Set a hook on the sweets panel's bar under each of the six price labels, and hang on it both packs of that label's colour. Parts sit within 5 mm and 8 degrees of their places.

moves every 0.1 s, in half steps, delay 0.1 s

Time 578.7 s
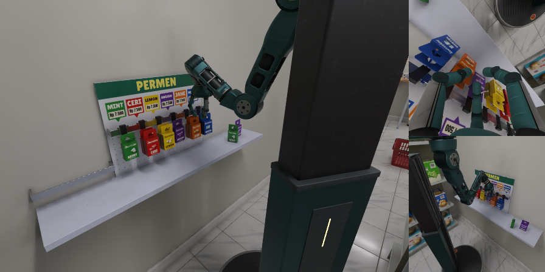C522 R500565482489599513442504419026t500479653i519511653m482511653e542542427

R594520581497548500500
R591522586494552501500
R588524589493552502500
R582530590490552503500
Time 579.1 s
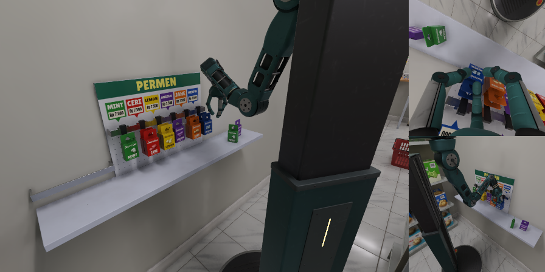C522 R520570499493599513417501445026t500479653i519511653m482511653e546541436

R577536593489550504500
R570546593491544506500
R566554592494540508500
R554556578496532509500
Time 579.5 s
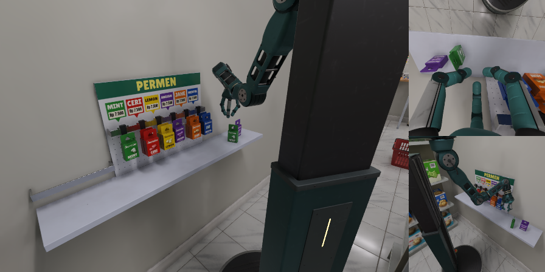C522 R538581521491599507402493480026t500479653i519511653m482511653e548533453

R540554563497524508500
R526548542499516504500
R514536525500510503500
R504518511500506503500
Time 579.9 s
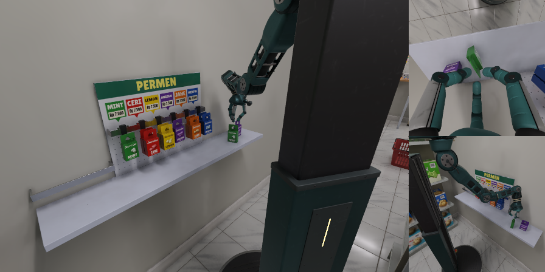C522 R544590531488599506401489493026t500479653i519511653m482511653e551527463

hold
hold
R498500499
R498504499t500504500i497498500m503498500
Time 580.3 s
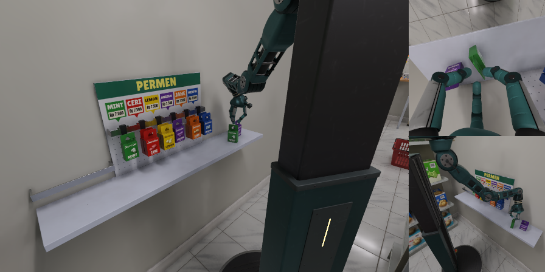C522 R545591531487599506401488495026t500479653i519511653m482511653e551526463

R498518499501500498500t500506500i495497500m505497500
R498532499501502498500t500506500
R498530499t500506500i495497500m505497500
R499518502t500506500i495497500m505497500
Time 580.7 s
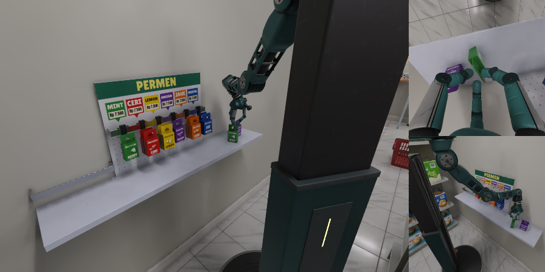C522 R544596531488599507401488496016t500485653i515509653m486508653e550526464

R500508500t500506500i495497500m505497500
Rt500506499i494497499m505497499
Rt500506499i494497499m505497499
Rt500501499i499499499m505497500
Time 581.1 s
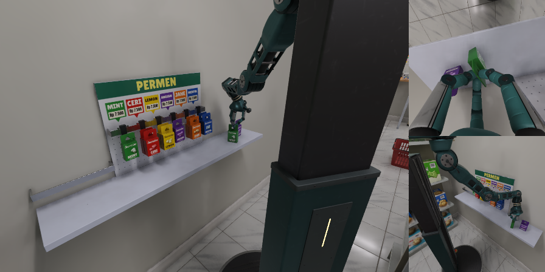C522 R544597531488599507401488496004t500491653i510506653m491505653e550526464

hold
Rt500504498i494497497m503498498
Rt500507497i491494495m505497496
Ri491495496
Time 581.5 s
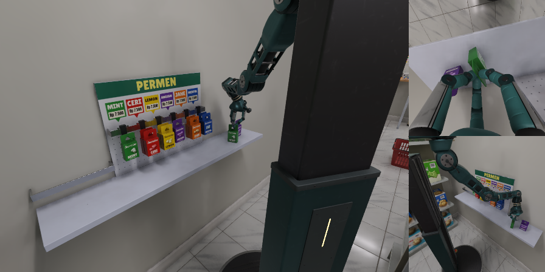C522 R544597531488599507401488496002t500492653i510506653m493504653e550526464

hold
hold
R497484498
R494468491500498500500
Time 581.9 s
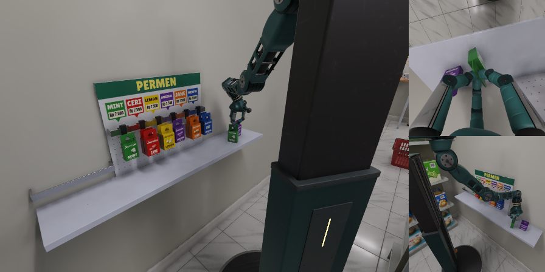C522 R544597531488599507401488496001t500493653i510506653m493504653e550526463

R483462472501492498500
R473462447503488500500
R455462421504482498500
R444464405504478498500
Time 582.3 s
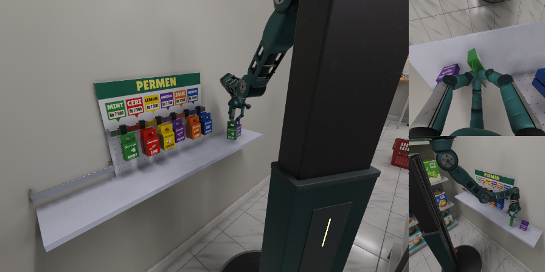C522 R540589523488599508401489490001t500493653i510506653m493504653e550534452

R434470395506472499500
R430476394507468500500
R427480395509464502500
R424482398508462503500
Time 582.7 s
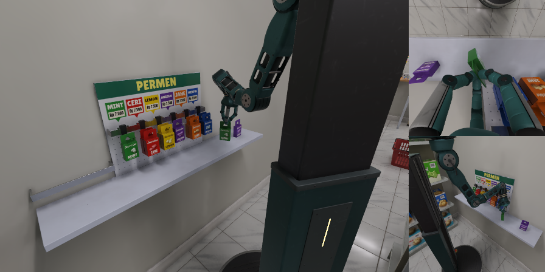C522 R526583502487599511405491469001t500493653i510506653m493504653e549542433

R422486401506460505500
R418488403506458505500
R414490405506458505500
R413490407504458505500
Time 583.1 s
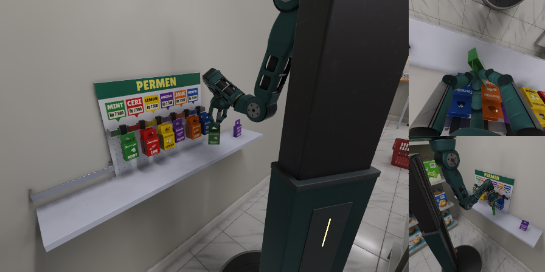C522 R509580481482598512419492442001t500493653i510506653m493504653e551545421

R409490408504458505500
R407488410502458504500
R405488413499460504500
R404488415498462503500
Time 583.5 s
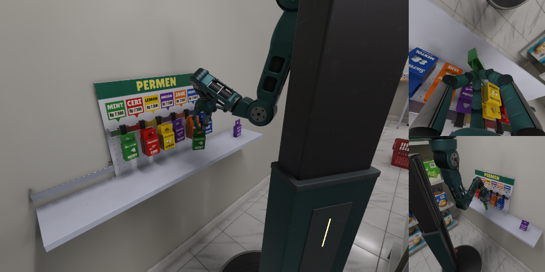C522 R490577461476597509440493421001t500493653i510506653m493504653e548545416

R400488417498464503500
R397488420497468500500
R395484423495472496500
R395482426494476495500
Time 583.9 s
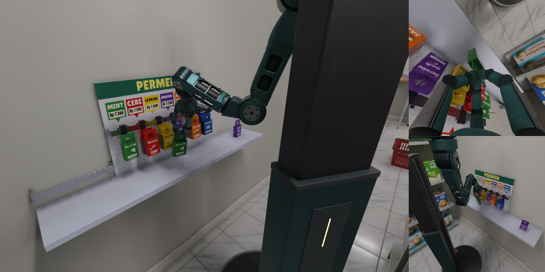C522 R469575444475597502461491408001t500493653i510506653m493504653e534541414

R393480432493482492500
R394478438494486488500
R399480451492490487500
R408484466492494487500
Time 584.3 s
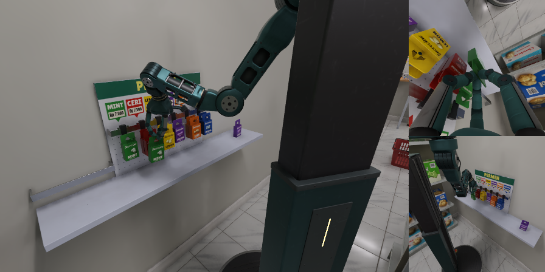C522 R447571429483598495472490404001t500493653i510506653m493504653e512529412

R432490484496498489500
R454494495498500493500
R479500502
R493498502
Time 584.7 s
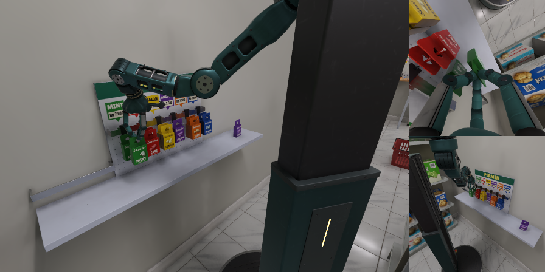C522 R433569426491599491473489404001t500493653i510506653m493504653e500517411

hold
hold
hold
hold
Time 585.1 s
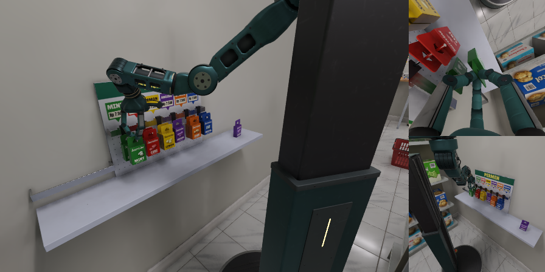C522 R433569426490599491473489404001t500493653i510506653m493504653e500517412

R494496508498498499500
R488494516498496499500
R483494520
R483500520500498500500
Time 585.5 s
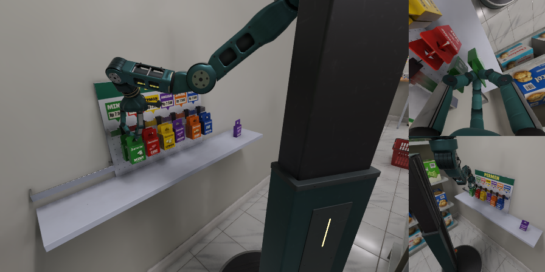C522 R431568428491599490475488404001t500493653i510506653m493504653e497514413

R481504518
R482508517498500499500
R485506516500500500500
R488506516
